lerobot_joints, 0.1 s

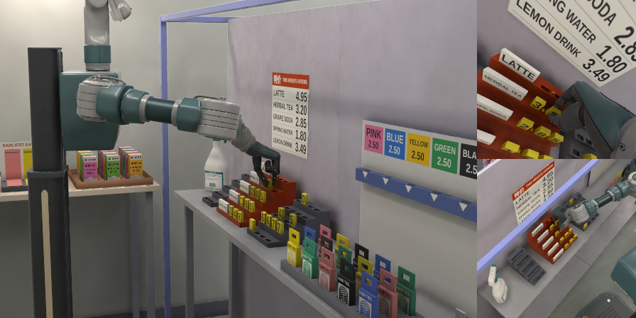R joints 83 28 -98 110 35 -72 84, 554 38 122, 14 2 -99, 97 17 14, 0, tips 16 36 124, 16 57 125, 7 45 63, -10 42 56, -22 42 51. Torso joints 624. Base. Camera 218 -1996 519, 12 98 -16, 99 -12 0
{"j1.pos": 83.4, "j2.pos": 28.4, "j3.pos": -97.9, "j4.pos": 110.3, "j5.pos": 35.0, "j6.pos": -72.2, "j7.pos": 83.6, "grip.pos": 0, "thumb_x.pos": 15.5, "thumb_y.pos": 36.5, "thumb_z.pos": 124.4, "index_x.pos": 16.4, "index_y.pos": 57.1, "index_z.pos": 125.4, "middle_x.pos": 6.8, "middle_y.pos": 45.0, "middle_z.pos": 63.3, "ring_x.pos": -9.7, "ring_y.pos": 42.4, "ring_z.pos": 55.8, "little_x.pos": -22.1, "little_y.pos": 42.2, "little_z.pos": 50.7, "t1.pos": 624.5, "forward.pos": 0.0, "left.pos": 0.0, "turn_left.pos": 0.0}

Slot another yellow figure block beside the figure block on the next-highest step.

{"j1.pos": 83.5, "j2.pos": 28.5, "j3.pos": -97.9, "j4.pos": 110.4, "j5.pos": 35.1, "j6.pos": -72.2, "j7.pos": 83.6, "grip.pos": 0, "thumb_x.pos": 15.6, "thumb_y.pos": 35.6, "thumb_z.pos": 124.3, "index_x.pos": 16.4, "index_y.pos": 58.1, "index_z.pos": 125.5, "middle_x.pos": 6.8, "middle_y.pos": 44.9, "middle_z.pos": 63.1, "ring_x.pos": -9.8, "ring_y.pos": 42.5, "ring_z.pos": 55.7, "little_x.pos": -21.8, "little_y.pos": 42.2, "little_z.pos": 50.6, "t1.pos": 624.5, "forward.pos": 0.0, "left.pos": -0.2, "turn_left.pos": 0.0}
